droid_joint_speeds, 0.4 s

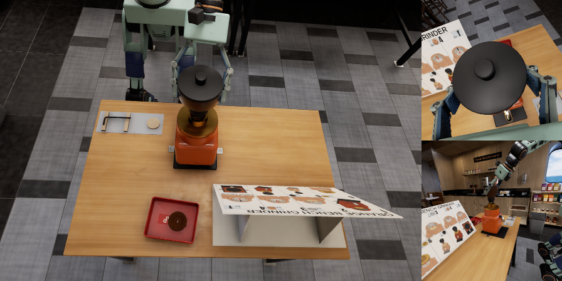R joints 15 20 52 105 -65 43 78, 606 193 330, 67 -6 -74, -8 -100 1, 102. Torso joints 315. Base. Camera 1004 183 850, -46 6 -89, -1 100 8

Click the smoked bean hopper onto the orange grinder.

[-0.06, 0.05, -0.07, 0.06, -0.13, -0.05, 0.13, 0.34, 0.000, 0.000, 0.000, 0.000]
